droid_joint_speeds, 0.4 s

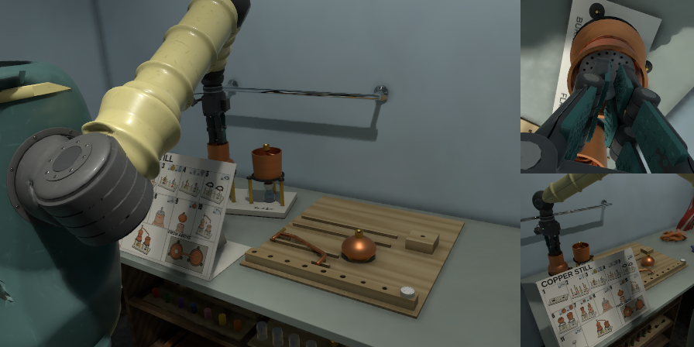R joints 121 -11 44 67 -35 -65 -58, 814 231 996, -1 -1 -100, 95 32 -1, 7. Torso joints 620. Camera -267 -781 1397, 74 58 -34, 60 -80 -6

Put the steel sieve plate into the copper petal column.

[-0.02, -0.01, -0.01, 0.01, -0.01, 0.03, 0.00, 1.00, 0.000]
